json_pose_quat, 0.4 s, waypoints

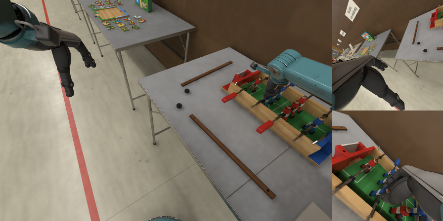R 665 -404 90, -2 -1 -100, 60 -80 -1, 13, tips 15 31 124, 21 59 125, 4 58 126. L 448 244 319, -3 0 -100, -100 0 3, 96, tips 15 12 123, 21 -106 124, 4 -106 125. Base. Camera 161 6 554, 63 5 -77, 8 -100 0
{"right": {"position": [0.665, -0.404, 0.090], "rotation": [0.000, 0.948, 0.318, -0.012], "gripper": 0.013, "thumb": [0.015, 0.031, 0.124], "index": [0.021, 0.059, 0.125], "middle": [0.004, 0.058, 0.126]}, "left": {"position": [0.448, 0.244, 0.319], "rotation": [0.009, 0.707, -0.707, -0.009], "gripper": 0.096, "thumb": [0.015, 0.012, 0.123], "index": [0.021, -0.106, 0.124], "middle": [0.004, -0.106, 0.125]}, "base": [0.000, 0.000, 0.000]}

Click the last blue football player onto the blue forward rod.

{"right": {"position": [0.665, -0.404, 0.088], "rotation": [0.003, 0.949, 0.316, -0.011], "gripper": 0.001, "thumb": [0.017, 0.054, 0.116], "index": [0.020, 0.045, 0.120], "middle": [0.005, 0.049, 0.122]}, "base": [0.000, -0.001, 0.000]}
